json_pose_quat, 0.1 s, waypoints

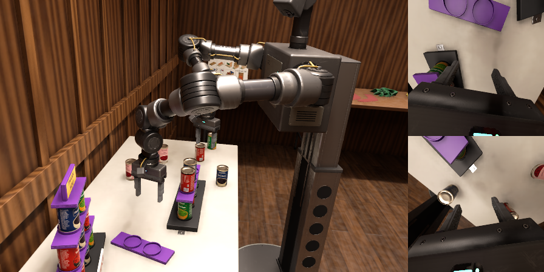R 360 -119 170, 0 0 -100, 79 -61 0, 69. L 579 240 121, 0 0 -100, 90 -43 0, 76. Base. Camera 489 1242 750, -8 -92 -37, -100 7 6
{"right": {"position": [0.360, -0.119, 0.170], "rotation": [0.001, 0.898, 0.439, 0.000], "gripper": 0.069}, "left": {"position": [0.579, 0.240, 0.121], "rotation": [0.001, -0.846, -0.533, -0.002], "gripper": 0.076}, "base": [0.000, 0.000, 0.000]}

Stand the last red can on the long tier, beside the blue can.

{"right": {"position": [0.360, -0.119, 0.149], "rotation": [0.003, 0.897, 0.443, 0.000]}, "left": {"position": [0.579, 0.240, 0.100]}}
